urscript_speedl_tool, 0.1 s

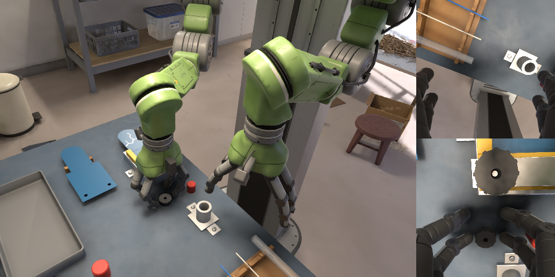R -79 538 467, -1 100 0, 77 0 64, 37, tips 18 -27 147, 18 27 147, -18 26 146, -18 -26 146. L 100 434 375, 0 100 0, -88 0 48, 126, tips 18 74 147, 18 -74 147, -18 -74 147, -18 74 147. Base. Camera 1377, 3 62 78, 100 -5 0

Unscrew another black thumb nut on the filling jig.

speedl(in_tool([0.004, 0.000, -0.152, -0.01, 0.00, 0.17]), a=5) # right
rq_move(182) # right
set_thumb([0.000, 0.000, 0.000]) # right
set_index([0.000, 0.000, 0.000]) # right
set_middle([0.000, 0.000, 0.000]) # right
set_ring([0.000, 0.000, 0.000]) # right
speedl(in_tool([0.000, 0.000, 0.000, 0.00, 0.00, 0.00]), a=5) # left
rq_move(0) # left
set_thumb([0.000, 0.000, 0.000]) # left
set_index([0.000, 0.000, 0.000]) # left
set_middle([0.000, 0.000, 0.000]) # left
set_ring([0.000, 0.000, 0.000]) # left
set_base([0.000, 0.000, 0.00])
